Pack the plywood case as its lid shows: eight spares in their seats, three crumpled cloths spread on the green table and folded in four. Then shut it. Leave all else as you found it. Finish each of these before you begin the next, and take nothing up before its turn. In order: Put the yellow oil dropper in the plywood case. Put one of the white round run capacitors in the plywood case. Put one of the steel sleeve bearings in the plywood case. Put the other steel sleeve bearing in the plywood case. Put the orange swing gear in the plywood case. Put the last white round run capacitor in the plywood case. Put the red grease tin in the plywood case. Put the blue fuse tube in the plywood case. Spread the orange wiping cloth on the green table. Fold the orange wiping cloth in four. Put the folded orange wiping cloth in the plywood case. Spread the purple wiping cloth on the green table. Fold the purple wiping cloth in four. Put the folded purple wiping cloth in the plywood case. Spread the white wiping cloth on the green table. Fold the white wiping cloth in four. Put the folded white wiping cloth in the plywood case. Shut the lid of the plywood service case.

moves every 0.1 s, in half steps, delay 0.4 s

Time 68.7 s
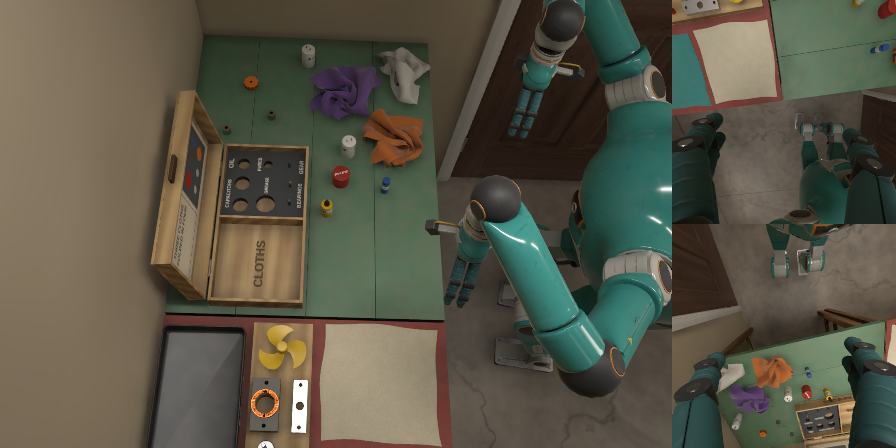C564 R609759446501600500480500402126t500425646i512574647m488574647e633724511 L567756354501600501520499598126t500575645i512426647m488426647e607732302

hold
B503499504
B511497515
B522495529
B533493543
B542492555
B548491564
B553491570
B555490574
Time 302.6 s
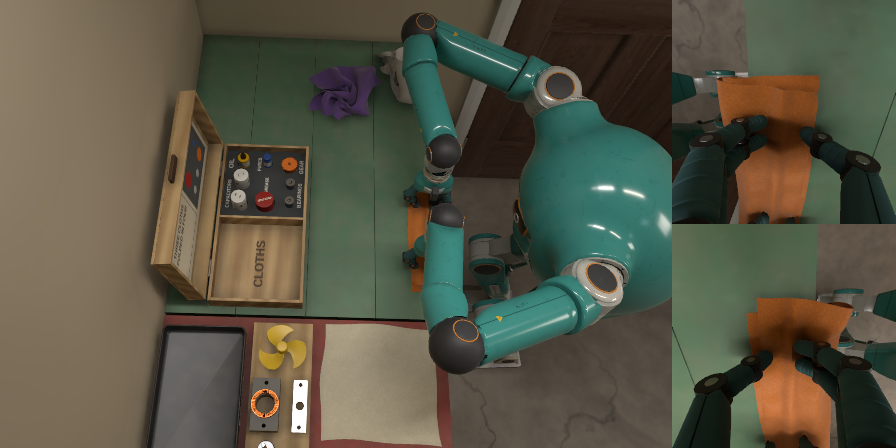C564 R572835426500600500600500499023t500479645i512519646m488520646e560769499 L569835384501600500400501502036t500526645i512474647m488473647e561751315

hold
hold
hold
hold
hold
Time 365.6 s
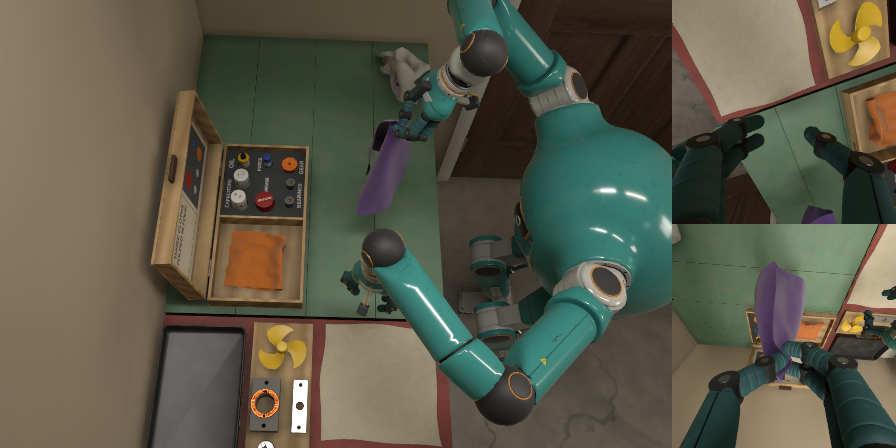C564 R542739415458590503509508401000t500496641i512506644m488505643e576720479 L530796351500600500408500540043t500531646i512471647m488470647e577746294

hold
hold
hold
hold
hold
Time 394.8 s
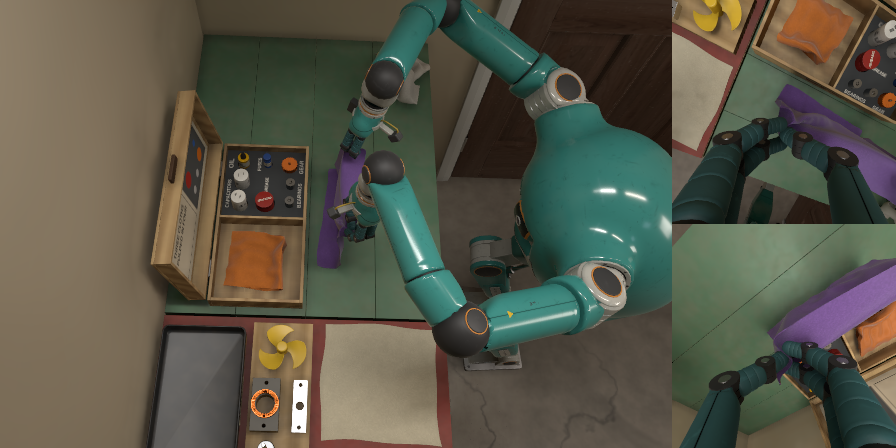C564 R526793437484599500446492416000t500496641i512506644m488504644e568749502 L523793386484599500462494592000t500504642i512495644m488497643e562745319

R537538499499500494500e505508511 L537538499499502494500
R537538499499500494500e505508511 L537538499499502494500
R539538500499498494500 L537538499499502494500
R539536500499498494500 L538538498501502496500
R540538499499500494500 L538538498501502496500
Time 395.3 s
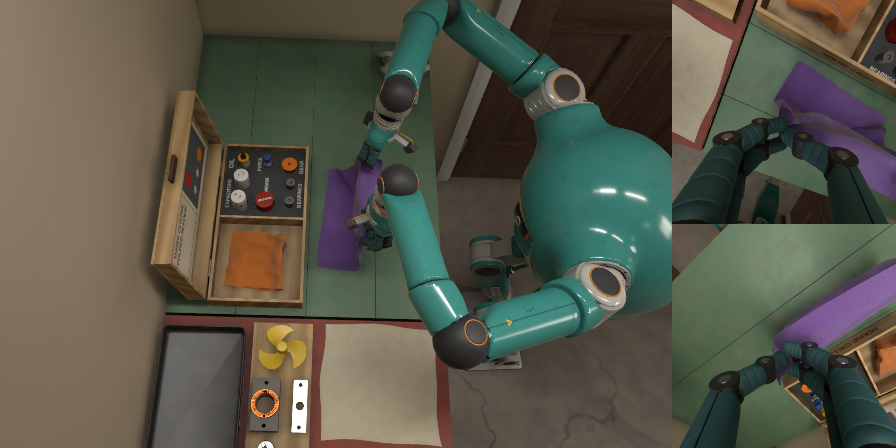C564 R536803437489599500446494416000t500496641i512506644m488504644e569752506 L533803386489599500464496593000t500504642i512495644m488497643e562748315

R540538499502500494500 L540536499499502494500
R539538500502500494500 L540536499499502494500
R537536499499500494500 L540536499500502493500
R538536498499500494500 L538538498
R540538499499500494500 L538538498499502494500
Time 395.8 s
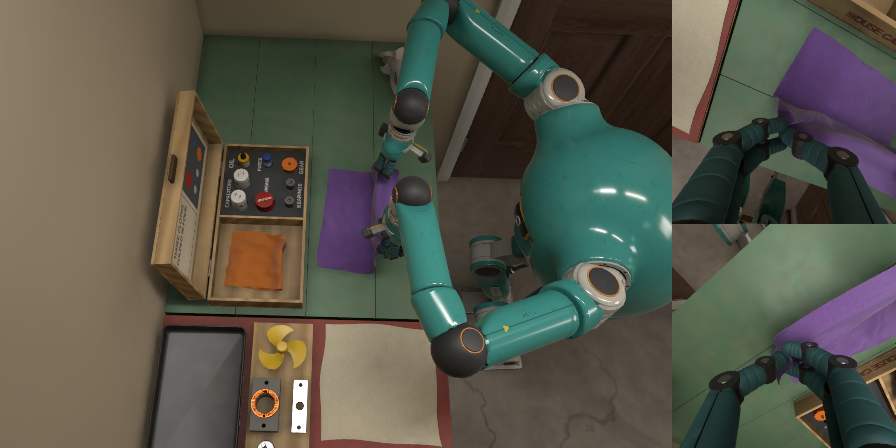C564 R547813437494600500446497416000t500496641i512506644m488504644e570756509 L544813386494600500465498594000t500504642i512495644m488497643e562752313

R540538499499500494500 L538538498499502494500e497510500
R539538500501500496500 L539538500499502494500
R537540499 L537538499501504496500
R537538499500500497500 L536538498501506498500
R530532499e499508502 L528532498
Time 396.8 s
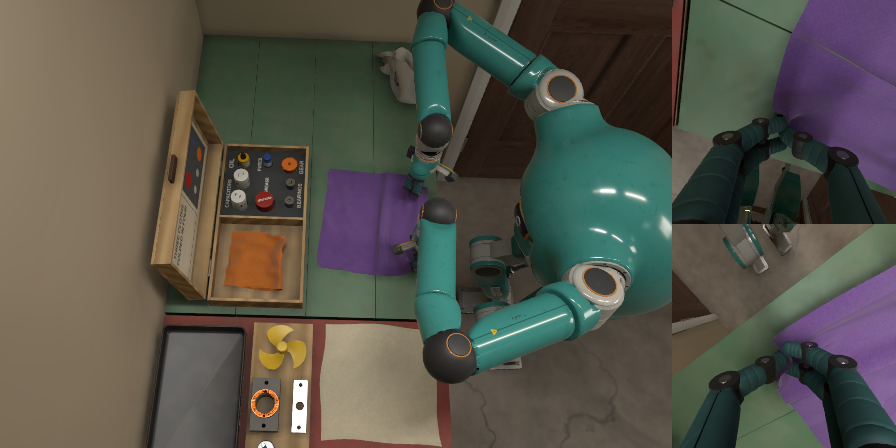C564 R566832436500600500445500416000t500496641i512506644m488504644e569764510 L563832386500600500470500595000t500504642i512496644m488497643e559760313

R512504501t500520487i500482491m500483490 L510502500m500517491
R509502501t500516492i500486494m500487494 L510502497t500483490i500514494m500512495
R506502502t500513494i500488495m500490495 L505500496t500498499i500501500m500499501
R504500505t500508497i500493497m500494497 L502500494t500509503i500492502m500491503
R504500505t500497501i500501500m500502500 L502500494t500511503i500490502m500489503
R504500505t500487503i500509502m500510501 L502500494t500514503i500487502m500487502
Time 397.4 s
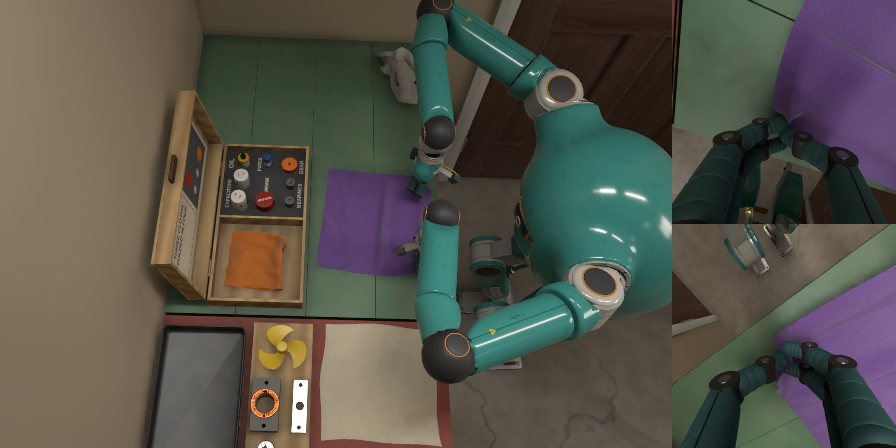C564 R568833436500600500446500416000t500496641i512506644m488504644e569764510 L564833385500600500471500596000t500504642i512496644m488497643e559760313

R504500505t500488504i500507502m500508502 L501500496t500507501i500493501m500493501
R502500504t500484503i500511502m500513501 L501500496t500506500i500494500m500494500
R502500504t500493501i500505501m500506501 L503502495m500496500
R502500504t500493500i500508500m500508500 L503502495t500505500i500495500m500495500
R504500505t500498500i500504500m500503500 L501500496m500496500
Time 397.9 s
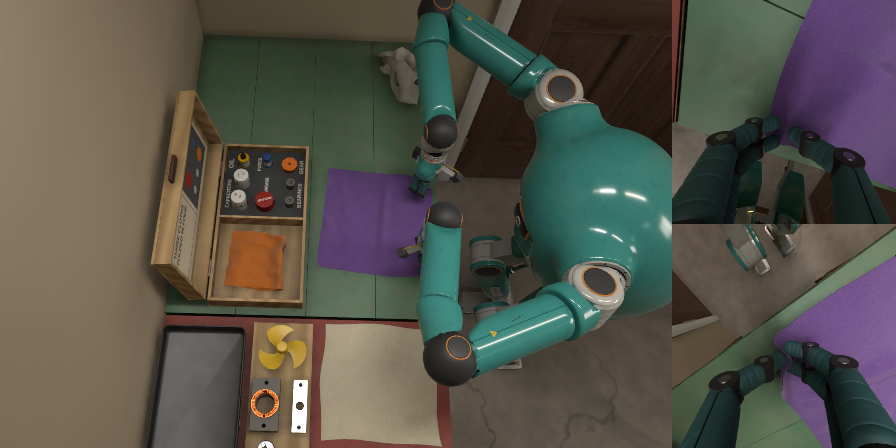C564 R569833438500600500446500416004t500490644i512511646m488510646e570764511 L565833384500600500471500596015t500517646i512485647m488485646e560760311

R504502505t500494500i500507500m500506500 L499500494t500505500i500495500m500495500
R502502504t500496500 L501500496i500496500m500496500
L502500497
R502500501
L500500500
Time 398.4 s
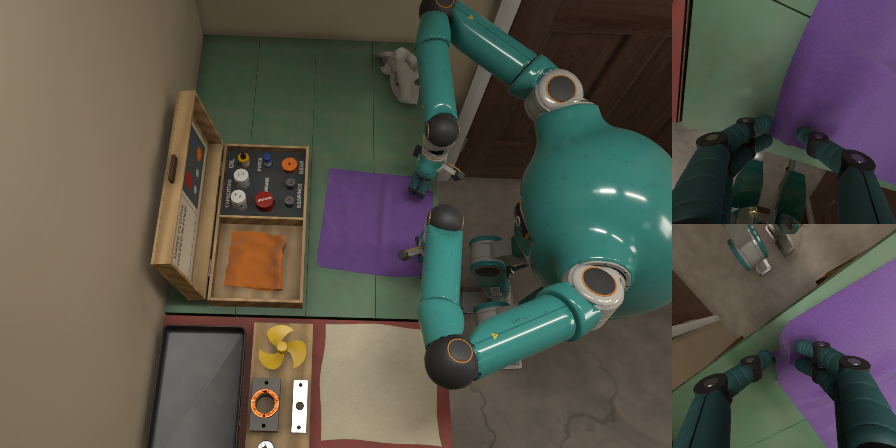C564 R570833439500600500446500416026t500478646i512521647m488521647e571764513 L566833383500600500471500596028t500523645i512478647m488479647e561760310

hold
R500496500t500498500i500502500m500502500 L500498500t500502500i500498500m500498500
R500484503 L500484497
R499470504500498500500t500497500i500503500m500503500 L498468496t500503500i500497500m500497500
R494464505500490500500 L493464495500492500500
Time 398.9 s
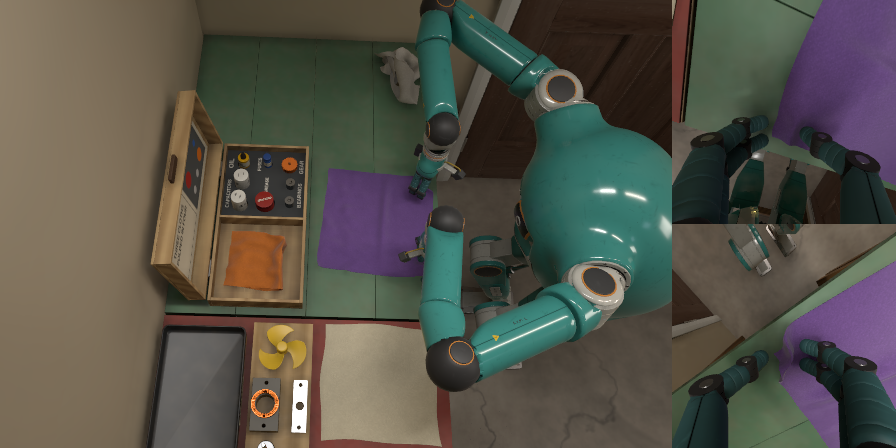C564 R570834439500600500446500416034t500474646i512525647m488525647e571764513 L566833382500600500471500596034t500526645i512475647m488475647e561760310

R489468505500480500500t500498500m500502500 L488468496500484500500t500502500i500498500m500498500
R487474505500472500500 L482474497500478500500e508480496
R484478506500468500500t500499500i500501500m500501500 L481480499500474500500m500499500e506482499
R484482506500468500500 L481482499500472500500
R484484506502466501500t500499500m500501500 L481484499500472500500t500501500i500499500m500499500
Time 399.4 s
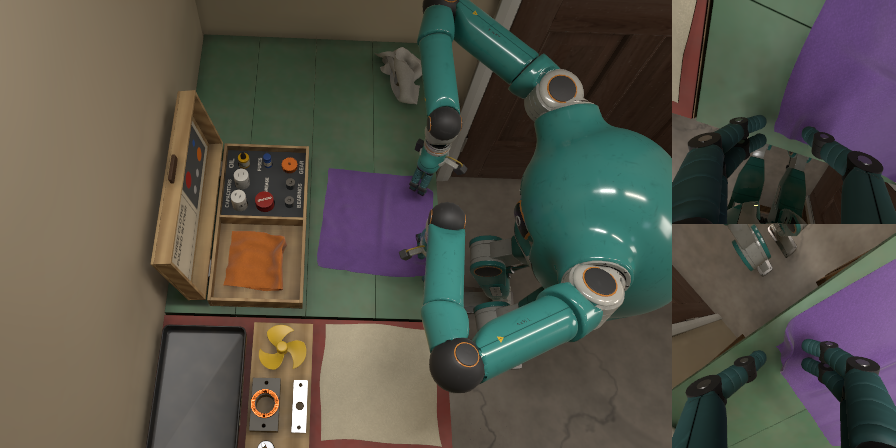C564 R569827440500600500450500413039t500471646i512528647m488528647e573761514 L565827381500600500467500594040t500529645i512472647m488472647e563757308

R482484505502466501500 L480484498500474500500
R482482505500466500500t500499500i500501500m500501500 L480482498500474500500t500501500i500499500m500499500
R481482506500466500500 L481482499500472500500m500499500
R483482507500468500500t500499500m500501500 L480482501500472500500t500501500i500499500m500499500
R484482506500468500500 L481484499500474500500
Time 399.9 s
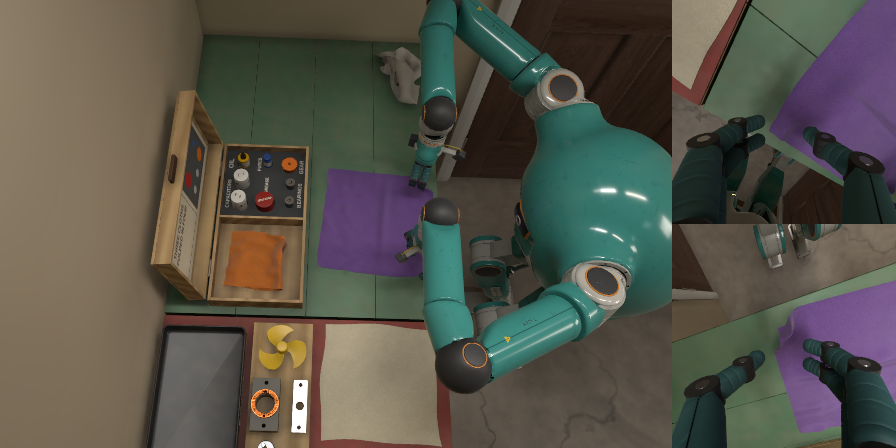C564 R565822442500600500478500402042t500470646i512529647m488529647e574759515 L560822381500600500445500584042t500530645i512471647m488471647e564754307

R482482505500466500500t500499500i500501500m500501500 L480484498500474500500t500501500i500499500m500499500
R482482505502466501500 L480484498500472500500
R482484505502468501500e501492498 L481482499500474500500
R488486504500474500500e503490500 L486486500500478500500e504486505
R490490503500482500500 L488490499500484500500
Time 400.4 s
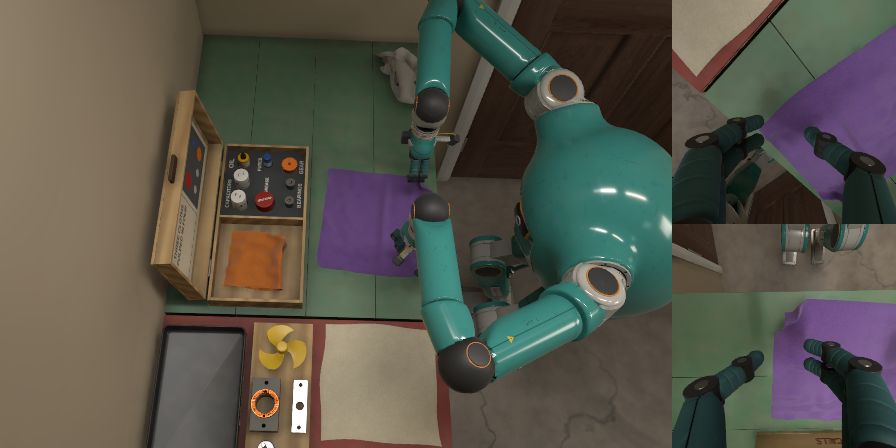C564 R560817443500600500509500400044t500469646i512530647m488530647e575759516 L555817381500600500426500567044t500531645i512470647m488470647e565752307

R493494503500490500500
hold
R500500500
hold
L499500502
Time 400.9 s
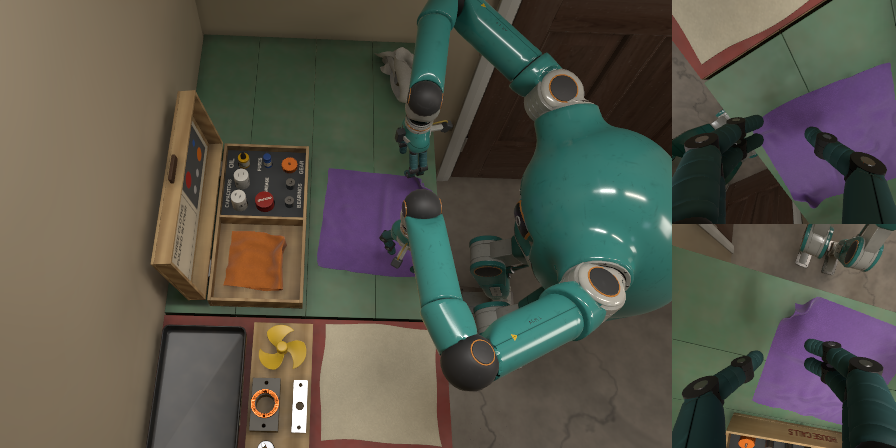C564 R557813444500600500532500405045t500468646i512530647m488530647e575757516 L550814380500600500414500552045t500532645i512470647m488470647e565750308

R502504497500508500500 L491500509500506500500
R506508495500516500500t500501500i500499500m500499500 L484502516500514500500i500499500m500499500
R509510494500524500500 L477502523500520500500
R510512492500530500500 L472502526499524502500
R510512492499532502500t500501500i500499500m500499500 L468502529499526502500
R510512492497532500500 L468504529500528500500
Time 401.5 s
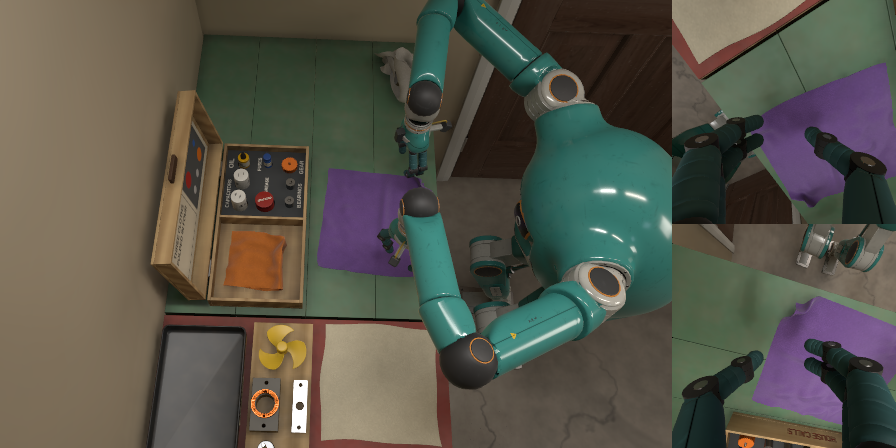C564 R557814443500600500527500404045t500468646i512530647m488530647e575757516 L549814382501600500417500556045t500532645i512470647m488470647e564750309

R511512491498534499500t500505499i500496499m500496499 L469504530500528500500
R511514491500534500500t500503500i500497500m500498500 L469504530500528500500t500501500
R511514491500532500500t500506499i500495499m500495499 L468502529502526501500
R511512491498532499500t500501500i500499500m500499500 L468502529502526501500
R511512491497532500500e498498496 L469502530500526500500
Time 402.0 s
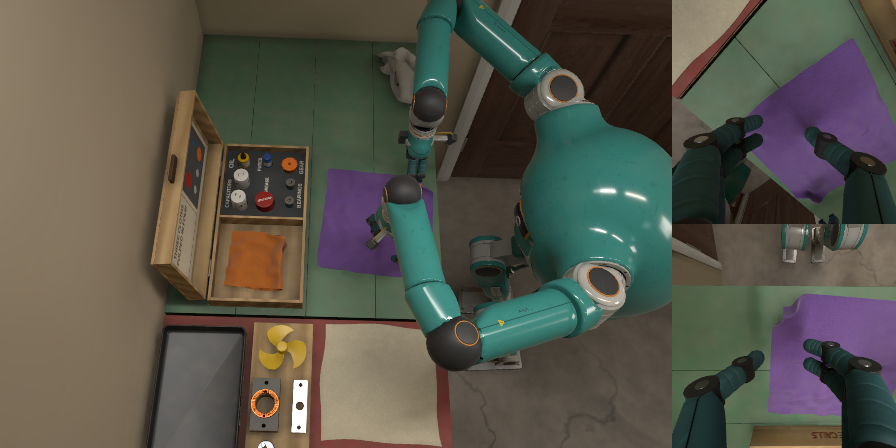C564 R560817441500600499498499400041t500470646i512529647m488528647e574758515 L540815389500600499433501574046t500532645i512469647m488469647e559753318

R510512492499532502500t500499500i500500501e498494496 L469504530500528500500
R512512494500532500500i500499500m500499500 L469504530500528500500
R511512491498532499500i500499500m500501500 L469504527500526500500i500499500m500499500
R510514492498532499500t500505499i500496499m500497499 L469502527502526501500
R510514492500532500500t500502500i500498500m500498500 L469502530500526503500
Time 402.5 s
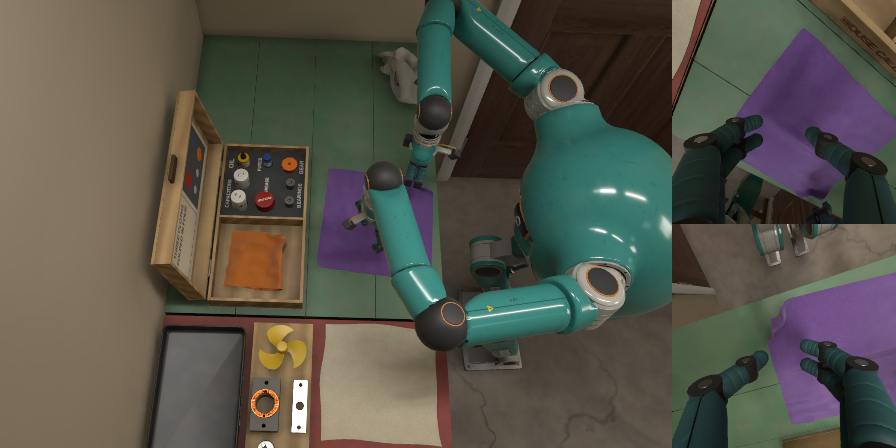C564 R563821439499600499468499405035t500474645i512526647m488526646e573758514 L532815397501600500454501589046t500532645i512469647m488469647e556755327

R509514494500532500500t500506499i500495499m500495499 L469504530499528502500
R506516495499530502500t500500501i500500501m500499501 L469506530500528500500
R506522495499520502500t500505499i500495499m500497500 L465510532500526500500
R506526495t500498501i500501500m500501501 L463514535499526502500
R504530498 L462518537499528502500
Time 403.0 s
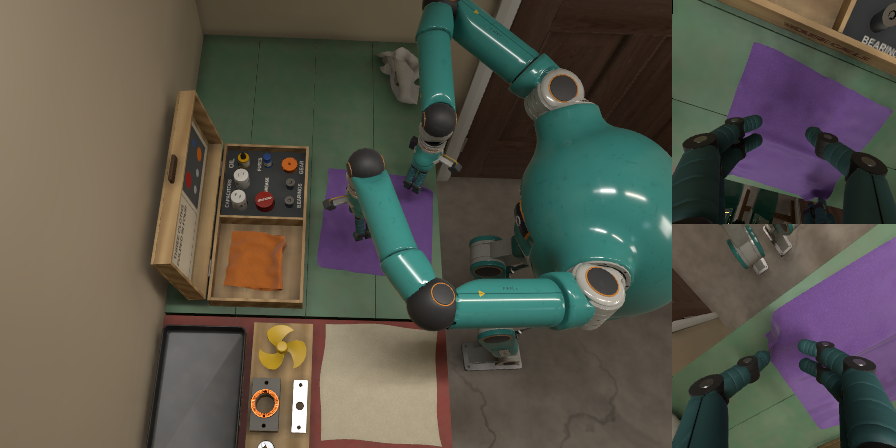C564 R566824437499600499441499419029t500477645i512523646m488523646e571759512 L523816405500600499477501597047t500532645i512468647m488468647e553758337

R502532501 L465518536499526502500
R500526500 L472514529499522502500
R500518500 L479510519500516500500
L488506511500508500500
R500504500i500501500
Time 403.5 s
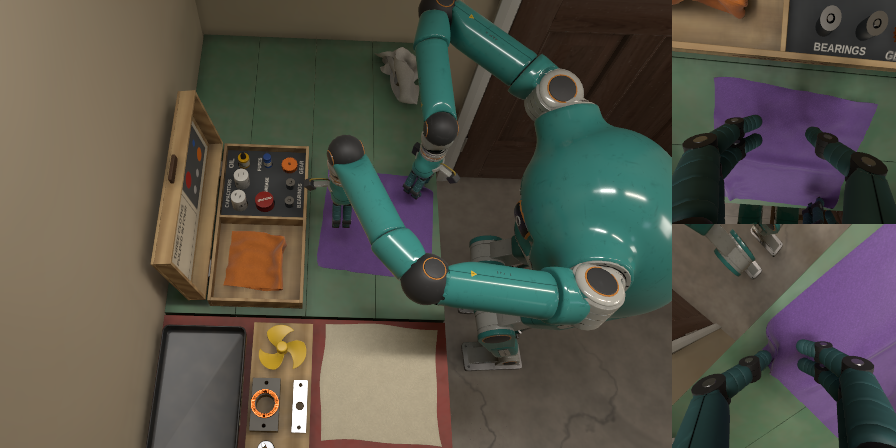C564 R567832437498600499434498425029t500477645i512522646m488523647e569763511 L514820414500600499502501600047t500532645i512468647m488468647e552762351

hold
hold
hold
hold
hold
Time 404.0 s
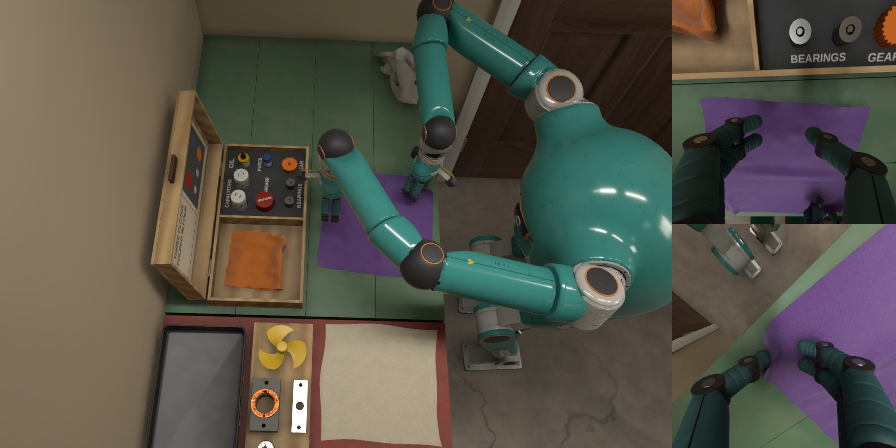C564 R567834436498600499435498424029t500476646i512523646m488523647e569765511 L511821417500600498510502600047t500532645i512468647m488468647e552764356

R500502500
R500504500
hold
R500502500t500498500i500502500m500502500
R502502501t500497500
R503504502t500495500i500504500m500504500
R504502505t500494500
R504502505t500493500i500503500m500504500
R502502504t500493500i500503500
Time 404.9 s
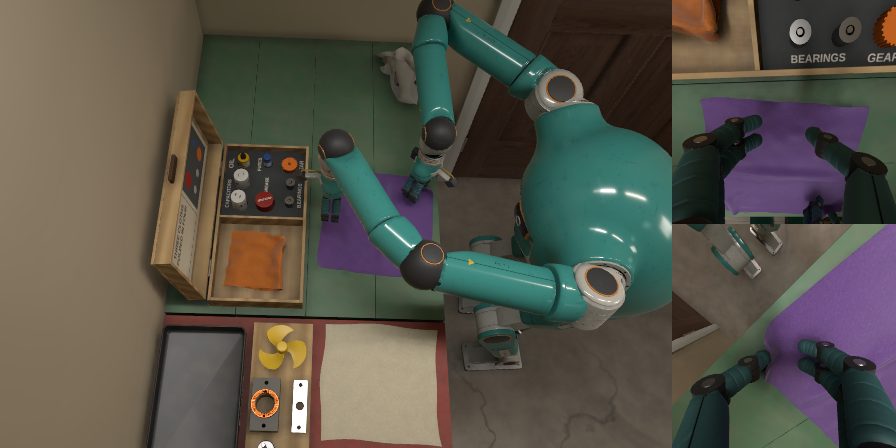C564 R567835436498600499435498424031t500476645i512524646m488524647e569765511 L511821417500600498510502600047t500532645i512468647m488468647e552764356

R502502504t500492500i500504500m500504500
R504502505
Rt500493501i500504500m500504500
R502502504
R502502504t500493501i500504500m500504500
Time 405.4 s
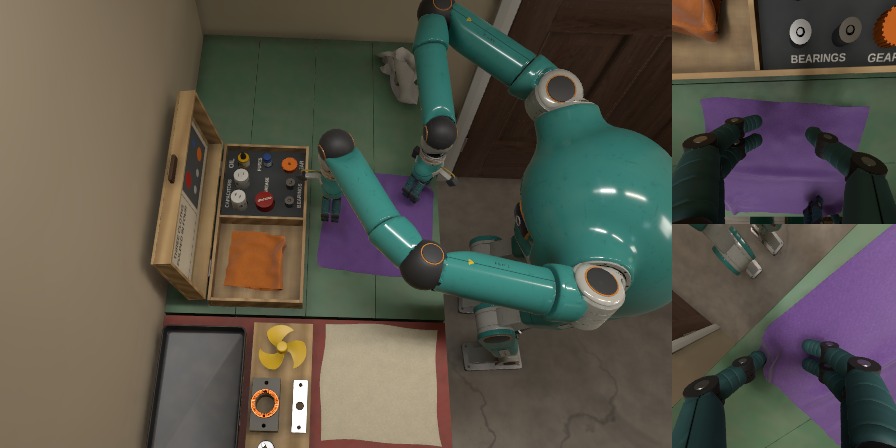C564 R568835437498600499435498424042t500469645i512528646m488528647e570765512 L511821417500600498510502600047t500532645i512468647m488468647e552764356

R504502505
R504502505t500493500i500504500m500504500
R504502505
hold
R502502501t500499500
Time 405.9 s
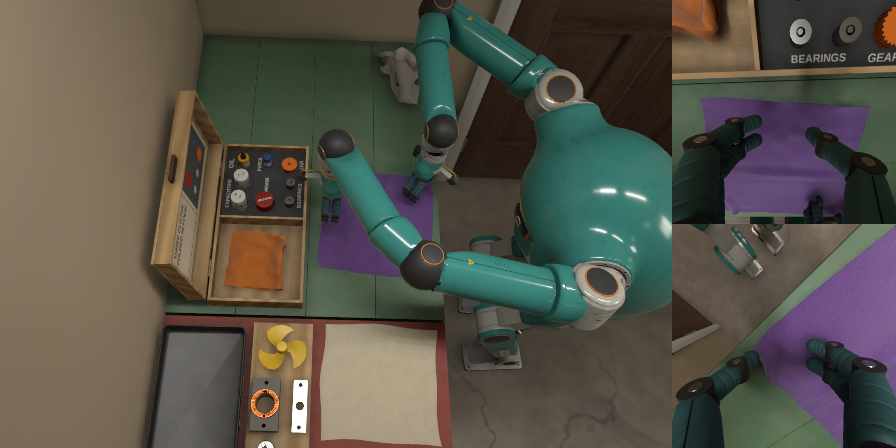C564 R568835438498600499435498424054t500462645i512533646m488533647e570765513 L511821417500600498510502600047t500532645i512468647m488468647e552764356

Rt500503500i500497500m500497499
Rt500509499i500493499m500493499
Rt500515498i500489498m500489498
Rt500514499i500490499m500490499
Rm500493499
Ri500496500m500495500
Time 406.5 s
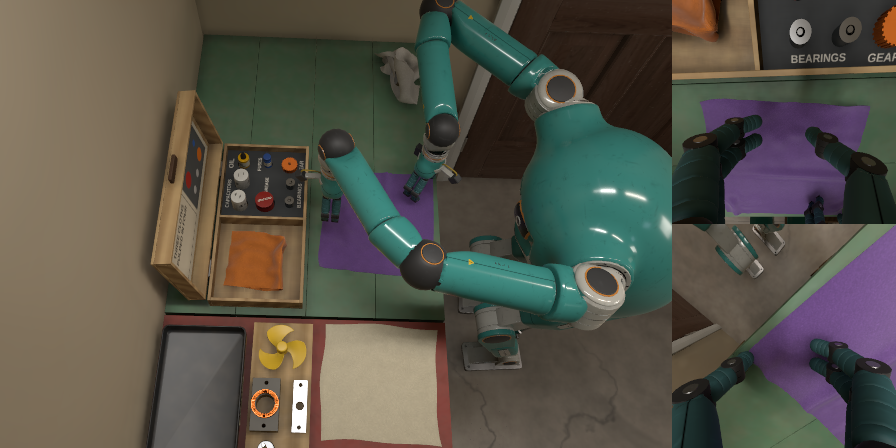C564 R569835439498600499435498424059t500459645i512535646m488535646e571765513 L511821417500600498510502600047t500532645i512468647m488468647e552764356

R500500500i500497500
Rm500497501
R500490500t500499501i500500501m500501501 L500502500
R500476500t500498501i500503501m500503501 L500504500
R500466493500494500500t500491501i500511501m500512501 L500506500
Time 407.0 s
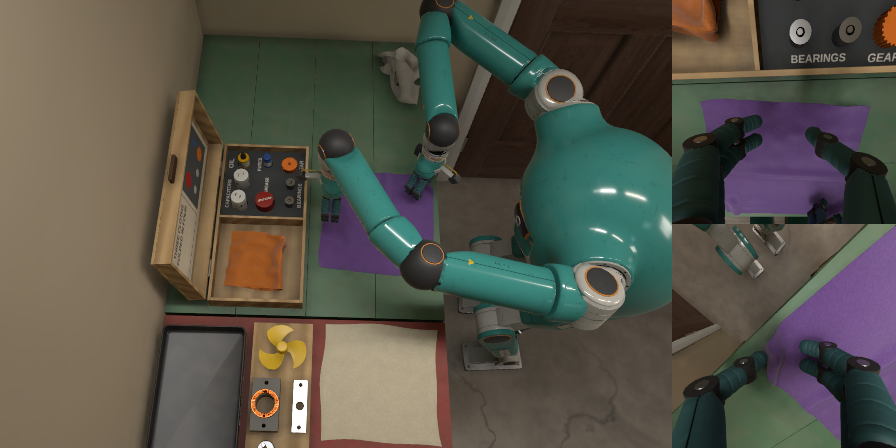C564 R569835439498600499435498424032t500474644i512524645m488523645e571765513 L511821417500600498510502600047t500532645i512468647m488468647e552764356

R501464478501486498500t500498501i500504501m500505501 L500508500
R501470464501476498500t500493500i500508500m500509500 L498508499
R502482455501470498500t500499500i500503500m500503500 L498508499
R503488451500466500500t500497500i500504500m500503500 L500506500
R504490449500464500500t500500501i500501500 L500506500
